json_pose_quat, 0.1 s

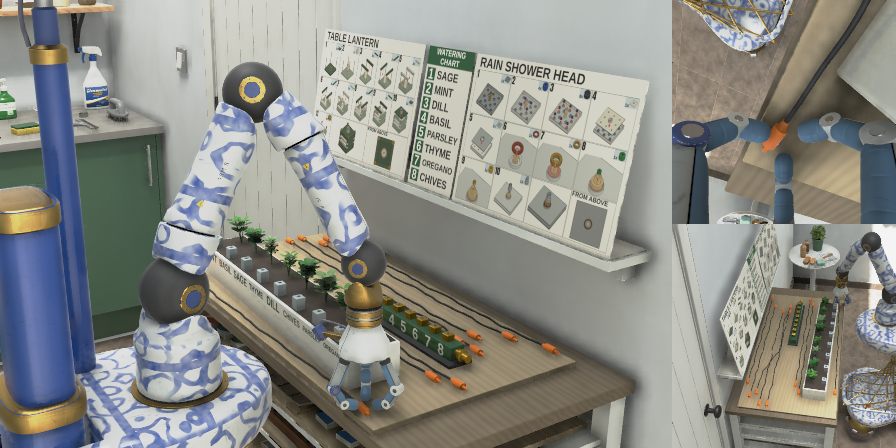R 329 -151 870, -2 -7 -100, 100 -9 -2, 29, tips 0 -22 133, 20 11 133, -20 11 132. Base. Camera -409 -1239 1623, 50 81 -31, 85 -53 0
{"arm": {"position": [0.329, -0.151, 0.870], "rotation": [0.017, 0.736, 0.676, -0.032], "gripper": 0.029, "thumb": [0.000, -0.022, 0.133], "index": [0.020, 0.011, 0.133], "middle": [-0.020, 0.011, 0.132]}, "base": [0.000, 0.000, 0.000]}

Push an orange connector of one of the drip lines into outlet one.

{"arm": {"position": [0.328, -0.151, 0.863], "rotation": [0.018, 0.737, 0.676, -0.028], "index": [0.020, 0.012, 0.133]}}
